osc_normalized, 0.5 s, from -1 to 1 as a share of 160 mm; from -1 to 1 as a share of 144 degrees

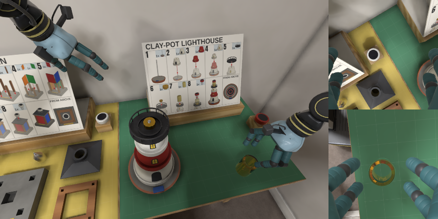R 345 -301 883, -4 35 -94, 100 9 -1, 55, tips 19 -36 131, 19 36 131, -19 36 131, -19 -36 131. L 531 225 1084, 40 -15 -91, -36 -93 0, 112, tips 18 64 131, 19 -64 131, -19 -64 131, -19 64 131. Base. Camera 132 -3 1331, 67 -2 -74, -3 -100 0

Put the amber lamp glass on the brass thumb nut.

[-0.003, -0.012, -0.068, 0.002, 0.000, 0.003, 0.01, 0.000, 0.000, 0.000, 0.000, 0.000, 0.000, 0.000, 0.000, 0.000, 0.000, 0.000, 0.000, 0.000, 0.000, 0.000, 0.000, 0.000, 0.000, -1.00, 0.000, 0.000, 0.000, 0.000, 0.000, 0.000, 0.000, 0.000, 0.000, 0.000, 0.000, 0.000, 0.000, 0.000, 0.000]
